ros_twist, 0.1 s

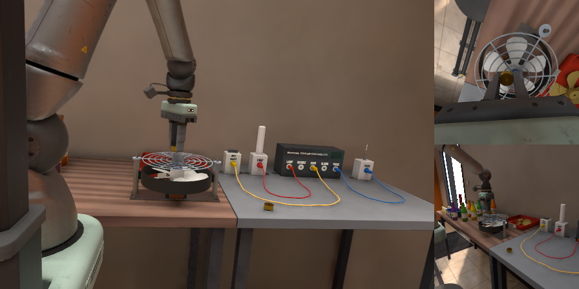R 373 -246 961, 0 0 -100, 86 52 0, 25. Base. Camera -460 -207 1130, 97 -18 -18, -17 -98 9

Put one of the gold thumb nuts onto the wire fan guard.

twist: {linear: {x: 0.064, y: 0.221, z: 0.002}, angular: {x: -0.04, y: 0.03, z: 1.69}}
gripper: {position: 0.000}
cmd_vel: {linear: {x: 0.000, y: 0.000}, angular: {z: 0.00}}
